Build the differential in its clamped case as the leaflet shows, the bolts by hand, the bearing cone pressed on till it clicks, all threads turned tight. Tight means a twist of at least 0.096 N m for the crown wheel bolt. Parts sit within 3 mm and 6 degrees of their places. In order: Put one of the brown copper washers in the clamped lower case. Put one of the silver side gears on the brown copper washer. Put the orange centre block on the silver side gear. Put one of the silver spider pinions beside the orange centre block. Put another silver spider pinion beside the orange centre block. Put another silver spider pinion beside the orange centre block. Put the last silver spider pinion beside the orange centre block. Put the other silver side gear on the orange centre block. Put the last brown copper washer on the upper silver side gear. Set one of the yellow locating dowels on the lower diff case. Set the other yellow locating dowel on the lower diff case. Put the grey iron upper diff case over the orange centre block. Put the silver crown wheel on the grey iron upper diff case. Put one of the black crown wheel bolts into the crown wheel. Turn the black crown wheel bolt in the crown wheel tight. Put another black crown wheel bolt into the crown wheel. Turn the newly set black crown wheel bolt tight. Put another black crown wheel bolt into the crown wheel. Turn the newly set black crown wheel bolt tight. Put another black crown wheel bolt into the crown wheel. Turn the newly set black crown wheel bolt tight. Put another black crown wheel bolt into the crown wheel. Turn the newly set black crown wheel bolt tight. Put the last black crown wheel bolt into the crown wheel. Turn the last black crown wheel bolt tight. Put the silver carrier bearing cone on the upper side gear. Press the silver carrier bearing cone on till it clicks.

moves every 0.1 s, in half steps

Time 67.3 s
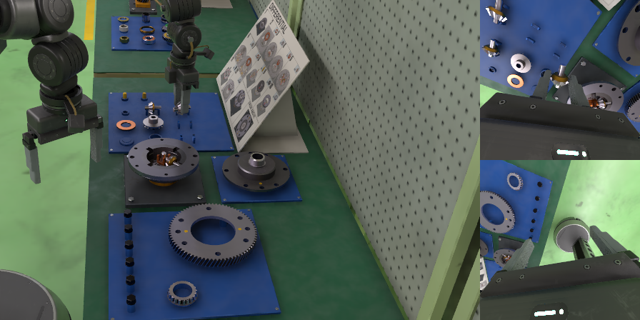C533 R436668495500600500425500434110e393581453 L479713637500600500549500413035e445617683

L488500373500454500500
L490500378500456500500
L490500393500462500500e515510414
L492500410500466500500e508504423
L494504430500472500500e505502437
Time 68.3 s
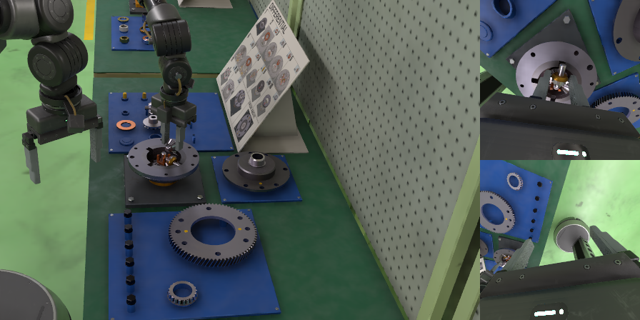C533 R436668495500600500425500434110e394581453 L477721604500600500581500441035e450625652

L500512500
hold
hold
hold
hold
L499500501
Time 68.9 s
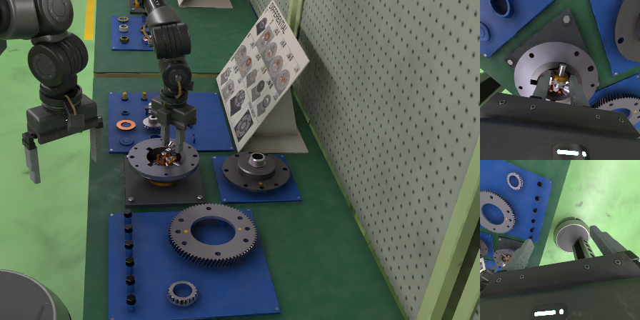C533 R436668495500600500425500434110e393582453 L477722604500600500581500441035e450626652

L497500500500498500500
L497504500
L499508499
L500512500
L500512500
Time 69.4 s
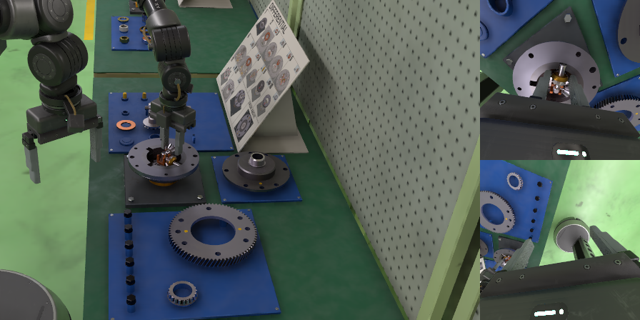C533 R436668495500600500425500434110e393582453 L477724604500600500581500442035e450627652

hold
hold
hold
L500500500500500500510
L500500500500500500509
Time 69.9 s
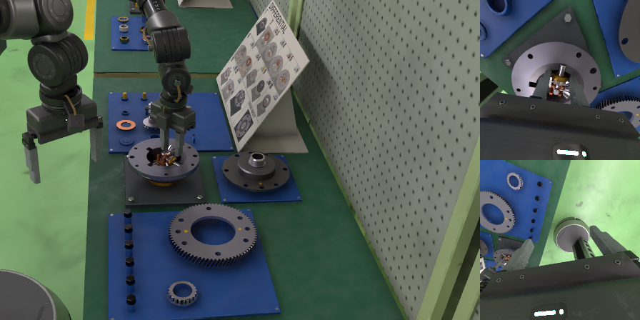C533 R436668495500600500425500434110e393582453 L477725604500600500581500442035e450628652

hold
hold
hold
hold
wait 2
L499476501
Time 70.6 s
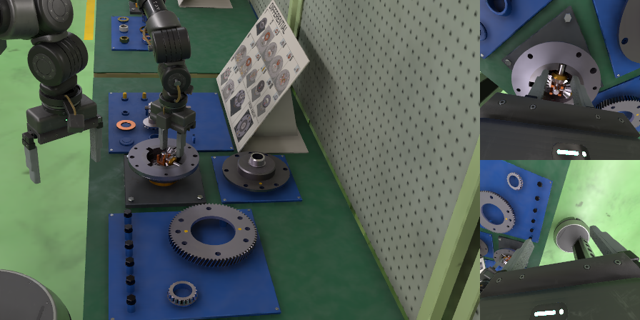C533 R436668495500600500425500434110e393582453 L476724604500600500581500442044e450628652

L498452507500502500500
L491450541500512500500
L479468578500522500503
L473486610500528500500
L469498624500532503500e481474617
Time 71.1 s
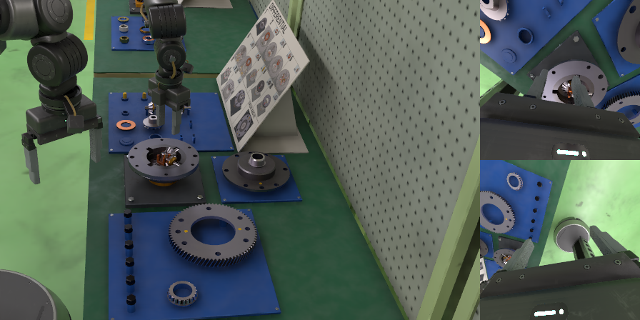C533 R436668495500600500425500434110e393582453 L472716620501600500571499430047e449620667

L468502629500536503500
L466502627501536501500
L465502623500534500500
L466500624500534500503
L468502629500536500500
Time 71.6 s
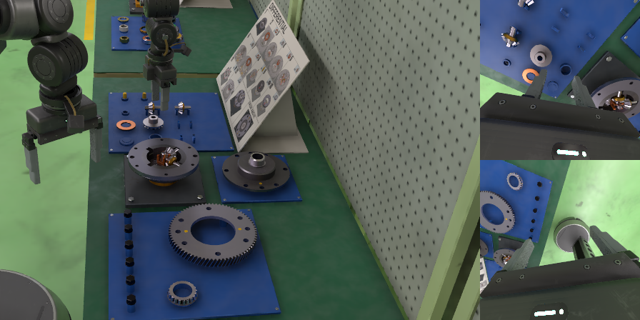C533 R436668495500600500425500434110e393582453 L464716653501600500546500411050e439617696

L469506627500536500500e441492596
L468518620501536501500e440506589
L471530609501534501500e442530579
L478538584501528501500e454536560
L487536555500520500503e468532539
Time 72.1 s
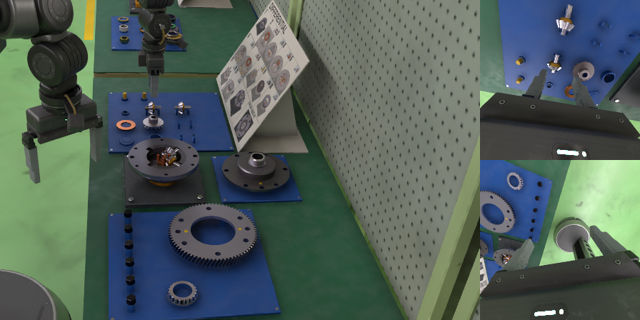C533 R436667495500600500425500434110e394581453 L457723679500600500519500402050e424620718

L494524527e483522520
L497510508
hold
hold
hold
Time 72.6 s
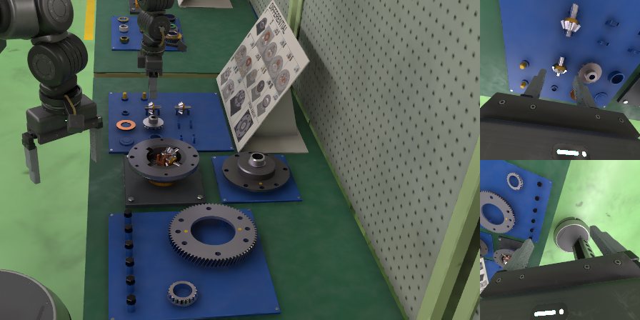C533 R436668495500600500425500434110e394581453 L456725681500600500516500401053e422623721

hold
L500520500
L500538500
L500548500
L499548499
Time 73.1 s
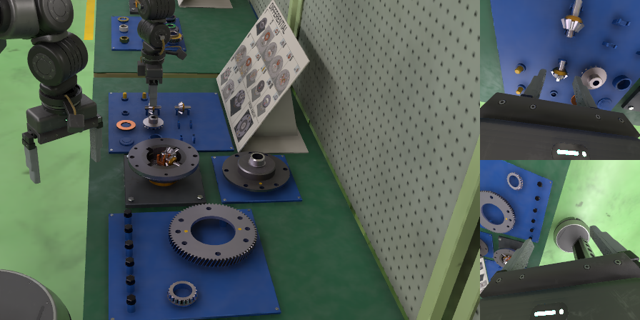C533 R436668495500600500425500434110e394581453 L456732681500600500516500401053e423627719

L500540500
L500526500
L499512501
hold
hold
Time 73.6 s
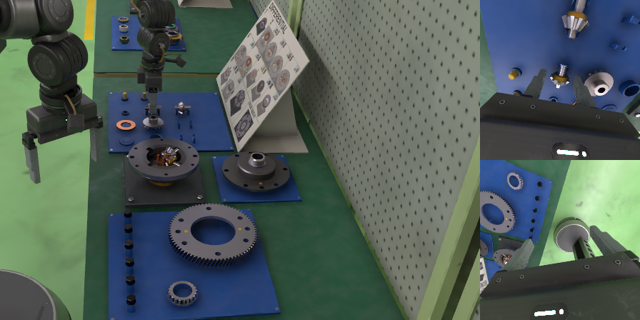C533 R436668495500600500425500434110e394581453 L456737681500600500516500401053e424631719

hold
L500500500500502500478
hold
L500500500500500500500
hold
hold
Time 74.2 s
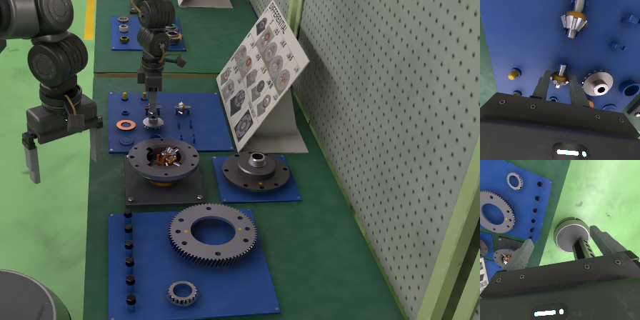C533 R436668495500600500425500434110e394581453 L456737681500600500516500401035e424631719

hold
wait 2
L500480500
L500456500
L501422499
L500402494500504500500e488436511
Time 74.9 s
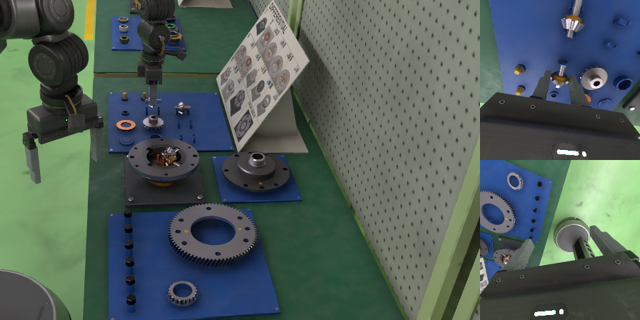C533 R436668495500600500425500434110e394581453 L456729681500600500516500401035e423627720

L503402473500518500500
L506418449500538500500
L510454424501558501500
L514482407501570501500
L514498396500576500500
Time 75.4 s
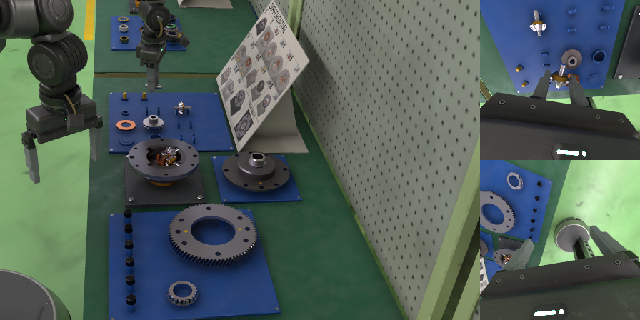C533 R436667495500600500425500434110e394581453 L458713667500600500479500402035e429616712

L513500397499576501500e554490419
L511500399499576501500e550488415
L513498400500574500500
L513498400499574499500
L513498397499576499500
